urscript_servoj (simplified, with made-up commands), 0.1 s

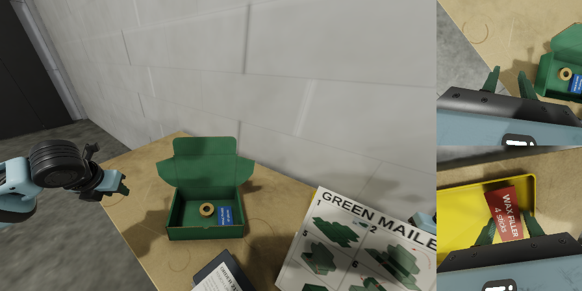R joints 122 76 -121 68 -78 66 -157, 448 -644 796, 0 1 -100, -55 -84 -1, 58. L joints 97 62 -62 119 64 -88 55, 530 313 962, 45 3 -89, 4 -100 -1, 40. Torso joints 398. Base. Camera 207 1 1326, 86 0 -52, 0 -100 0
right: servoj([2.1335, 1.3181, -2.1122, 1.1914, -1.3609, 1.1542, -2.7386])
right: rq_move(121)
left: servoj([1.6990, 1.0848, -1.0882, 2.0829, 1.1152, -1.5361, 0.9561])
left: rq_move(163)
set_torso([0.398])
set_base([0.000, 0.000, 0.0000])

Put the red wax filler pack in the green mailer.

right: servoj([2.1331, 1.3185, -2.1131, 1.1947, -1.3639, 1.1518, -2.7317])
right: rq_move(128)
